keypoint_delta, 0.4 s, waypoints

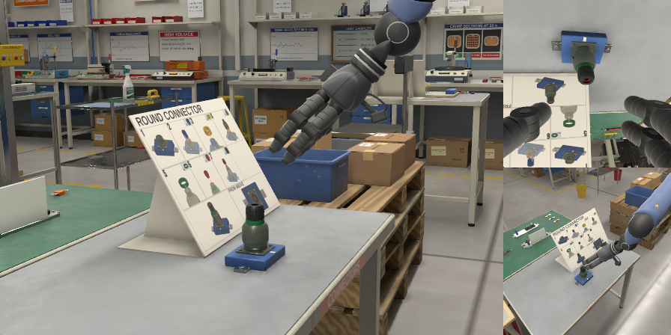R 72 185 1156, -66 75 11, -32 -14 -94, 79, tips 0 -52 177, 15 50 178, -15 50 178. Camera 1246, 0 19 98, 100 2 0

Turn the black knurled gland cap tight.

done
